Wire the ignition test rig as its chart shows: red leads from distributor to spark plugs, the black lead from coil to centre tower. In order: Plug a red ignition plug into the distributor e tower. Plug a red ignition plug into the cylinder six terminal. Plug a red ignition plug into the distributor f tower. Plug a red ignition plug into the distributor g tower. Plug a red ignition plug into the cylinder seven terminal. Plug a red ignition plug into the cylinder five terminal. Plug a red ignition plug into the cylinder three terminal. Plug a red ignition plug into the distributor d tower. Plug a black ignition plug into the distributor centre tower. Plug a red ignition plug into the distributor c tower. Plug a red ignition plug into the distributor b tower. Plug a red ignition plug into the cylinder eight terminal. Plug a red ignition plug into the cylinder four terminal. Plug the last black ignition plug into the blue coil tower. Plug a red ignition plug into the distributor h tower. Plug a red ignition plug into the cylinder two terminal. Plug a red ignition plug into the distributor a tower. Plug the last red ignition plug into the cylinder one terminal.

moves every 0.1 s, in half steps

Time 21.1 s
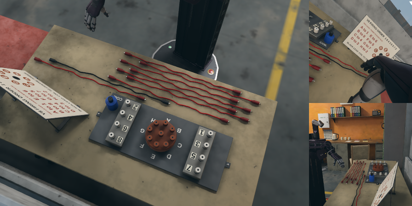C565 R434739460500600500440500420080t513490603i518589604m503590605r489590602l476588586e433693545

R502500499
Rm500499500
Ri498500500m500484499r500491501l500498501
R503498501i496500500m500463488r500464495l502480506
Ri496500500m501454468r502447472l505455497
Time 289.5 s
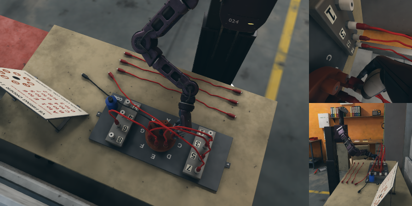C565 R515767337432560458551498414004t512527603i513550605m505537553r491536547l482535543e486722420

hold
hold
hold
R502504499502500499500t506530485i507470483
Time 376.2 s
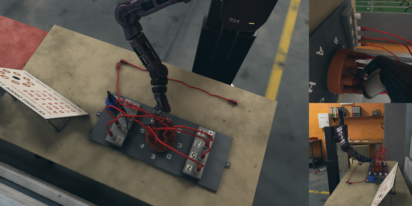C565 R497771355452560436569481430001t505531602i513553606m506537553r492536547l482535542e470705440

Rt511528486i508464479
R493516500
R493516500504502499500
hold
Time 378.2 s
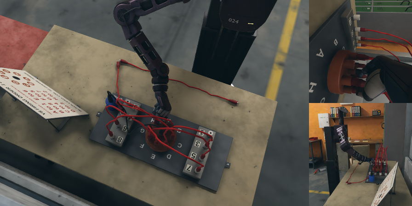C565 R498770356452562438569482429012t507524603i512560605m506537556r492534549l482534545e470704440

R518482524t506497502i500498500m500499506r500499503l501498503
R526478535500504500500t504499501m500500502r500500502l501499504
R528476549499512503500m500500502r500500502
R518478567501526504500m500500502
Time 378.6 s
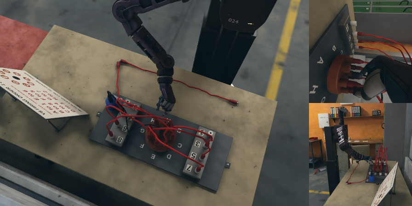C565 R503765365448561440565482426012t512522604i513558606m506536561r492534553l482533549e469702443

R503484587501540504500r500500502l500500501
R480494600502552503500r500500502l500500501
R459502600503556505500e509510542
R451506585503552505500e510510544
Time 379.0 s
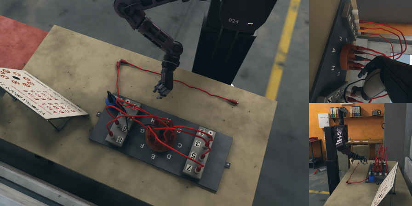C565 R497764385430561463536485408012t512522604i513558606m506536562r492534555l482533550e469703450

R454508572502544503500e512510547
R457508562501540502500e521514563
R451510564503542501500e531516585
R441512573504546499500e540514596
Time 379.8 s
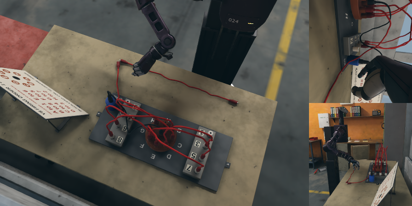C565 R471769417425564517471491405012t512522604i513558606m506536562r492534555l482533550e482706481

R417510582506558494500e556512562
R415508581504560492500e568526555
R417506577504556492500e573536545
R424506573504546492500e569538531
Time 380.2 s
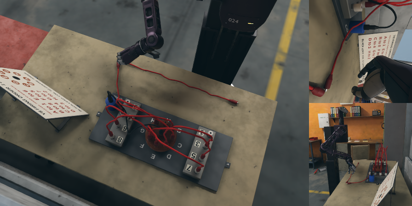C565 R454770434441566546437497423012t512522604i513558606m506536562r492534555l482533550e494710492

R437506561504534495500e555534518
R452504547502522496500e543528510
R468502528502512499500e527518504
R484502513500506500500
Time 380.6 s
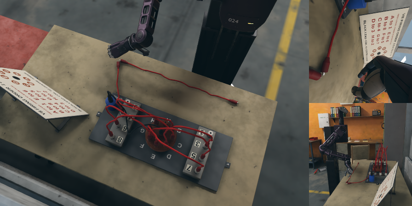C565 R445771443450567555426500432012t512522604i513558606m506536562r492534555l482533550e503715495

hold
hold
R503500498
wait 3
R502498496
hold
hold
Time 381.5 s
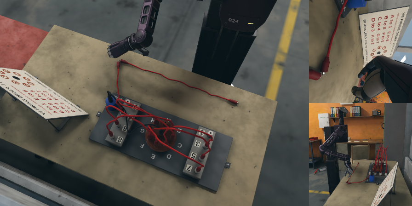C565 R445771443450567555426500433012t512522604i513558606m506536562r492534555l482533550e503715495

R501500497
hold
Rt501497501i500501500
R501502494497508499500e515522490
R503506491494518499500e529546478
R504510488493528497500e536562464
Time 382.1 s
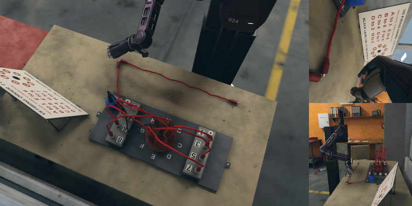C565 R445772442454569556422499437016t513519605i513559606m506536562r492534555l482533550e506720493

R506516487491534497500e537566451
R504520485489536495500e539566440
R504524485489536495500e544566432
R504526485491536497500e552568420
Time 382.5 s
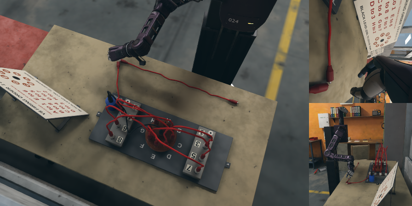C565 R446775441468573560411498455016t513519605i513559606m506536562r492534555l482533550e514733482

R506528487491536497500e555564410
R507528488491534497500e547552408
R505530489491532497500e536540413
R503530491493530497500e524528424
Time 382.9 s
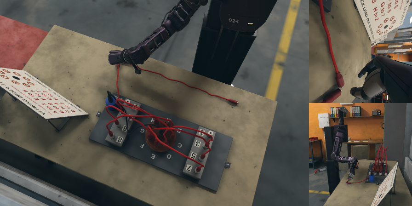C565 R448781438486578560402499478016t513519605i513559606m506536562r492534555l482533550e524744464

R503530491493526497500e514518435
R506536491496516498500e514512452
R507540493e512506471
R507534496
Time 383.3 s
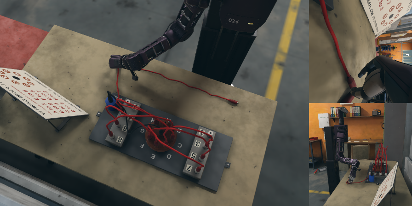C565 R449789436497581559400501493016t513519605i513559606m506536562r492534555l482533550e527747454

R504524499
R502514499
hold
hold
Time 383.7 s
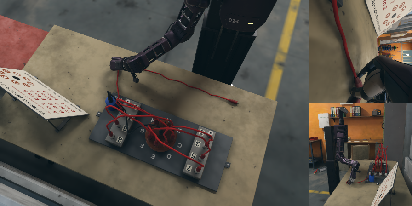C565 R449793436496581559400500493016t513519605i513559606m506536562r492534555l482533550e527747454

Ri500501500
Rt500501499
hold
Ri500501499
R501498502
hold
R500498500
Ri500499501
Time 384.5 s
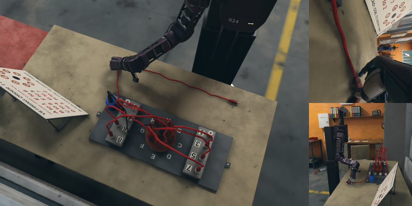C565 R449793437496581559400500493016t513520604i513560605m506536562r492534555l482533550e527747454

hold
hold
Rt500504501i500494500
Ri500494500
Rt500504500i500494499
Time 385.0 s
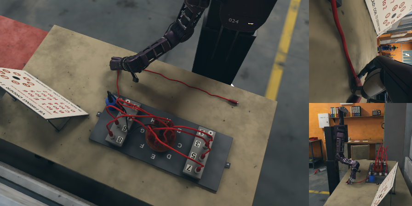C565 R449793437496581559400500493011t513522605i513555606m506536562r492534555l482533550e527747454

Rt500505500i501493500
Rt500505500
Rt500501500i500498500
Rt501510497i501490496m500500499l500500499
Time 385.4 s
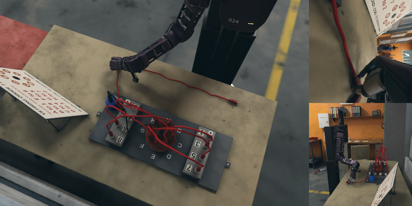C565 R449793437496581559400500493006t513525605i513551606m506536562r492534555l482533550e527747454

Rt502520492i503481491m500500498r500500498l500500498
Rt503527488i505475487m500500497l501500498
Ri505476488r500500498l501501498
Ri505475488m500500497r500500498l501501498
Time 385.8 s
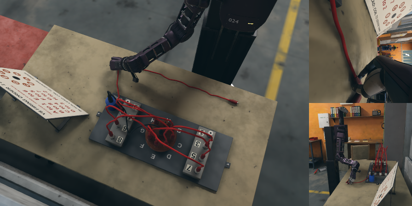C565 R449793437496581559400500493004t513527604i513550605m506536559r492534553l483533548e527747454

Rr500500498l500500498
R502494499m500500497r500500498l500500498
R502488499
R503474498496500505500m500500497r500500498l500500498
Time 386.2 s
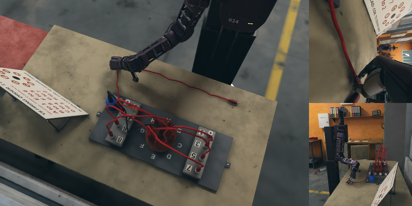C565 R449791437496581558400500493003t513527604i513550605m506536556r492534551l482533545e527747454

R506460494490500514500
R509454492484500523500m500500498r500500498l500501498
R508460490481500529500
R509466489478500532500
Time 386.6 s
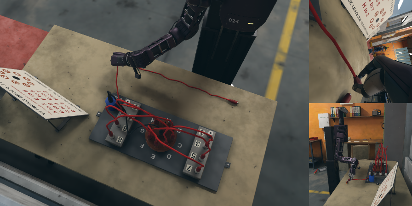C565 R450783435482586549402483494003t513527604i513550605m506537554r492534548l482534543e533747457

R509470484476502536500m500501499r499501499l500501499
R511470481474500537500e540498517
R513474479473498535500e524494532
R513476479472496533500e511488548
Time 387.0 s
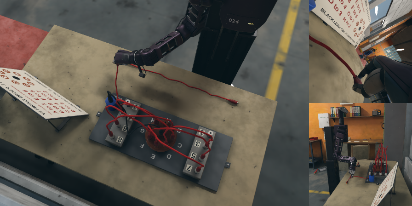C565 R451777431461587532409459500004t512527604i513550605m506538553r491535548l482535543e540746462

R510478479469494533500i505474487r500501499e501484552
R511480476468490531500e496480555
R512482475468486528500e489478555
R512484475467484527500e481476558
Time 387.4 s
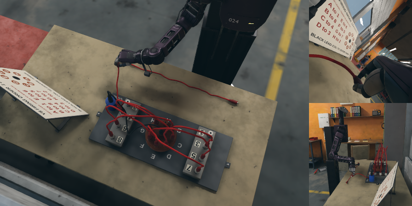C565 R453773425442581509419442504004t512527604i514550605m506538553r491535547l482535542e539743472

R512484475468480524500e475474556
R511484476467476519500e466470557
R509486474468472517500e457466555
R509486474470470513500t506524490r500501500e457466548
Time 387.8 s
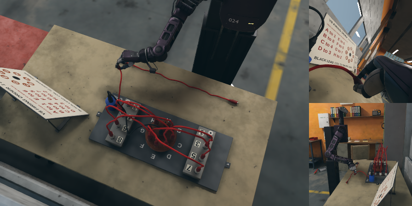C565 R454770420433572481426433505004t511527604i514550605m506538553r491535547l482535542e533737484

R509486474470468508500e468470538
R508486473472466504500
R508486473474464501500
R506486472475464495500
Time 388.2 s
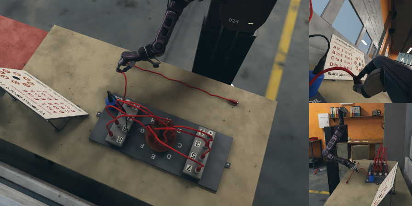C565 R456767414440564452427432501004t512527604i514550605m506538553r492536547l482535542e527731490

R504486471476462492500
R504488471478462488500
R506488469482462483500
R505486468484464477500
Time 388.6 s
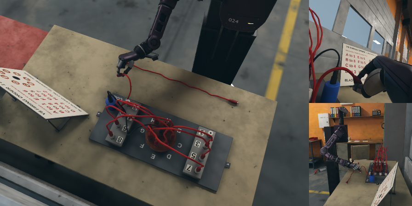C565 R458764407462561430422439490004t512527604i514550605m506538553r492536547l482535542e519725495

R506486465487466473500
R504486463489470469500
R503486462492474467500
R504486459496476465500
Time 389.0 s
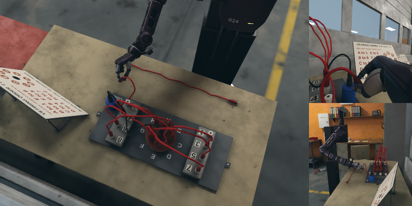C565 R459762400491561421413456477004t512527604i514550605m506538553r492536547l482535542e508719495

R504488456499480462500t506525489
R504488452501484458500
R504490449504490456500
R506490448508496458500
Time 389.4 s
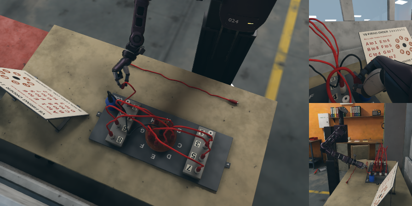C565 R461760392514560422408479468004t513527604i514550605m506538553r492536547l482535542e491708490

R510492447509500463500e402422436
R513492451507500474500e431448440
R514490457502498484500
R512490468498496494500
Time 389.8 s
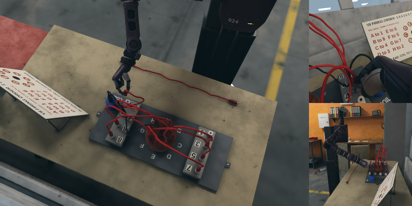C565 R464758381527559424406500466004t513527604i514550605m506538553r492536547l482535542e476697479

hold
hold
R502498499
hold
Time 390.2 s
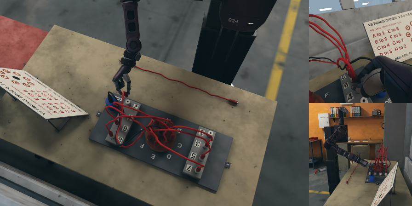C565 R464757380528559424406500465004t516527604i513550605m506538553r492536547l482535542e475697478

hold
hold
hold
Rt500524489
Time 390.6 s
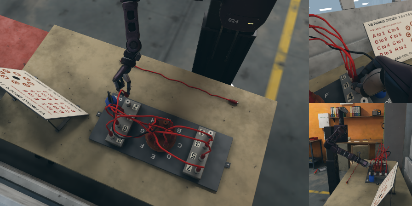C565 R464757380528559424406500465004t517527604i513550605m506538553r492536547l482535542e475697478

hold
hold
hold
Rt499524490
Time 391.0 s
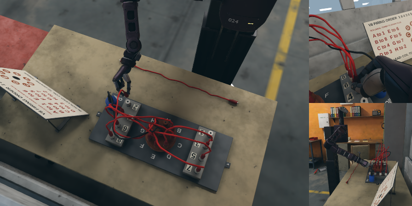C565 R464757380528559424406500465004t517527604i513550605m506538553r492536547l482535542e475697478

hold
hold
hold
hold
R502500499
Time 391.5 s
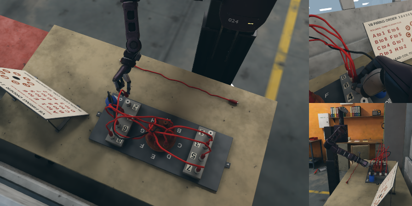C565 R464757380528559424406500465004t516527604i513550605m506538553r492536547l482535542e475697478

R503506501498500504500
R503516501497500509500
R504526499496500512500t499524490
R504532499494500513500
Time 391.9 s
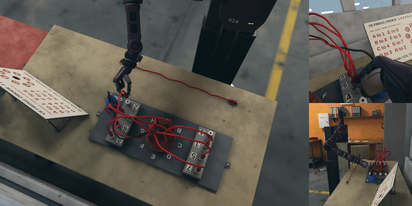C565 R464760380525559423406494466004t515527604i513550605m506538553r492536547l482535542e479703479

R504534499496500512500
R504534499498500511500
R503530501
R503526501499500503500
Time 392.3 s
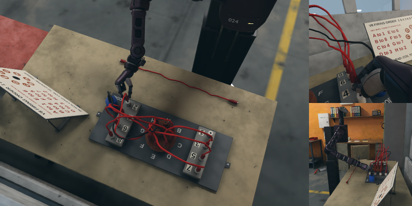C565 R465766381521559422407487466004t514527604i513550605m506538553r492536547l482535542e486713480

R502520499
R503516498
hold
hold
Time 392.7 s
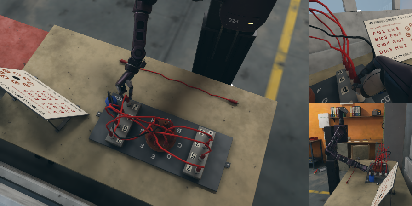C565 R465770381520558421407486466004t515527604i513550605m506538553r492536547l482535542e489716480

hold
hold
Rt499524490i505474486
hold
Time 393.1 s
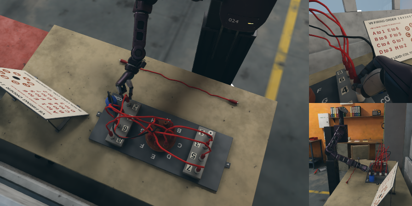C565 R465770381520558421407486466004t515527604i513550605m506538553r492536547l482535542e489716480

Rt500528487i506470483
R499506498501500497500t501532484i507468480
R499508498501500494500t501533483i507467479
R500514500
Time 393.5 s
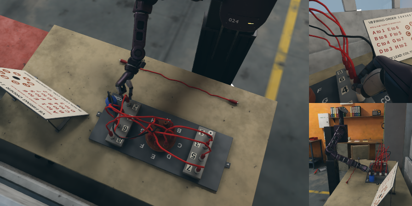C565 R465771380521558421407488466004t515527604i513549605m506538553r492536547l482535542e489716479

R503520501
R506524501
R506526501
R506526501502500499500
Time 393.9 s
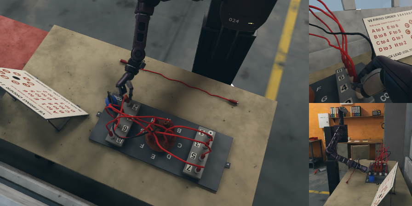C565 R465773381521557421407488466003t516528604i514550605m506538553r492536547l482535542e491719479

R507522500t502533482i507467480
hold
R506518498
hold
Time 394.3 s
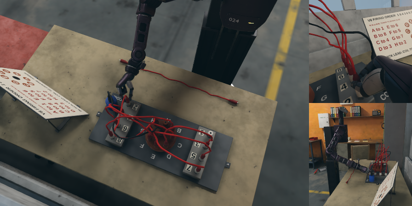C565 R465774381521557421407488466002t519530603i513551605m506538553r492536547l482535542e493721479

hold
R503506498t498524489i505473486
R502498499t499508497i502490497
R502496499t500499500i500501500
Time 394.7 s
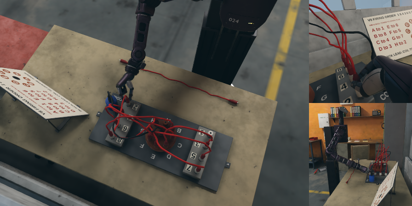C565 R465774381522558421407488466003t519529603i514552606m506538553r492536547l482535542e491720480

Rt500497500i499503500
R501494504t500496500i499504500
R499490513t497494501i500504500m500500502r500499504l500499503
R496486522t495495501m500499506r500499503
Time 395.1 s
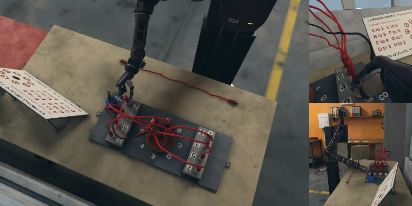C565 R465773382522558421407489466008t519525603i513556606m506538553r492536547l482535543e491718481

R494482528t495497501i500501500m499499507r500498505l500498505
R501478538502494499500m499499506r500500503l500499502
R512474547503490501500t498500500m500500502r500501503l500500501
R542474549504482499500m500500502r500500502l501500501
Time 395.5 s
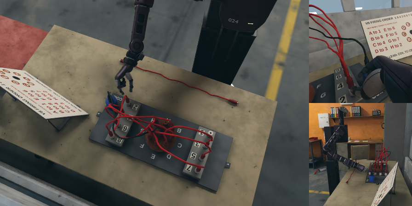C565 R465768390525559423408489462013t514521604i513558606m505536560r492535553l482533547e492713488

R573478548506476501500t499500500
R601490536508470502500l500500501
R617502520508466502500r500500501l500500501
R624512506511466502500m500501501l500500501e494480509
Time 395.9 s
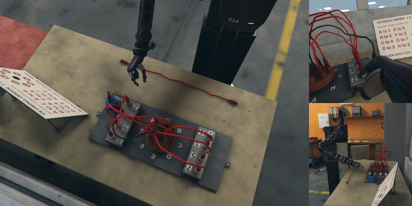C565 R483766399538563432417491445013t513521604i513558606m505536562r492534554l482533548e497707497

R626518498511468502500r500499501l500500501e468480488
R626524490512468504500l500500501
R625526486511468505500
R624526484511470505500
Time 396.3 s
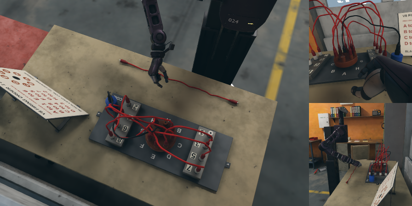C565 R509771399549569447431494428013t513521604i513558606m505537562r492534555l482533549e488704490

R624526484511472505500
R623526483512474507500e494550444
R625524482512476507500
R628522479510478508500
